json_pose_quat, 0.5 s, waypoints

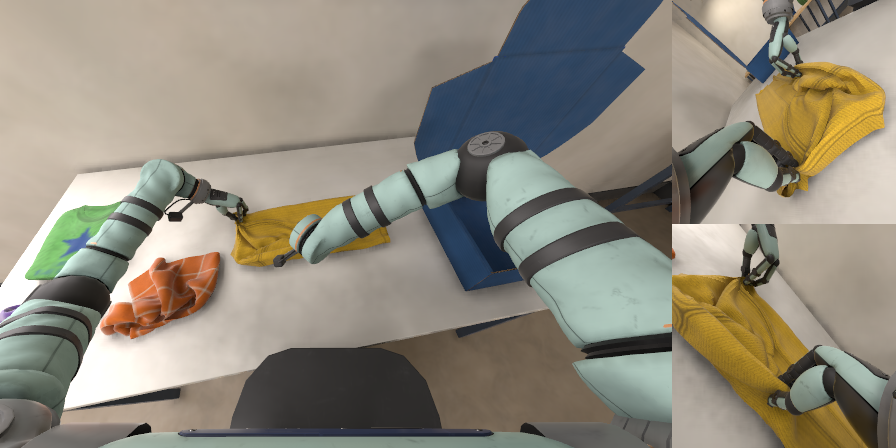R 440 77 32, 0 0 -100, 97 26 0, 0, tips 12 29 105, 18 42 105, 4 42 106. L 530 284 28, 1 -7 -100, -21 98 -7, 0, tips 12 -29 105, 18 -40 105, 3 -40 104. Base. Head 0 48. Camera 134 2 563, 57 0 -82, 0 -100 0
{"right": {"position": [0.440, 0.077, 0.032], "rotation": [0.002, 0.608, 0.794, -0.001], "gripper": 0.000, "thumb": [0.012, 0.029, 0.105], "index": [0.018, 0.042, 0.105], "middle": [0.004, 0.042, 0.106]}, "left": {"position": [0.530, 0.284, 0.028], "rotation": [0.002, -0.106, 0.994, -0.034], "gripper": 0.000, "thumb": [0.012, -0.029, 0.105], "index": [0.018, -0.040, 0.105], "middle": [0.003, -0.040, 0.104]}, "base": [0.000, 0.000, 0.000], "head": [-0.001, 0.836]}

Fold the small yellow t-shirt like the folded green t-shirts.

{"right": {"position": [0.437, 0.072, 0.022], "thumb": [0.016, 0.055, 0.092], "index": [0.016, 0.027, 0.097], "middle": [0.004, 0.036, 0.101]}, "left": {"thumb": [0.018, -0.067, 0.084], "index": [0.013, -0.016, 0.090], "middle": [0.005, -0.030, 0.098]}}
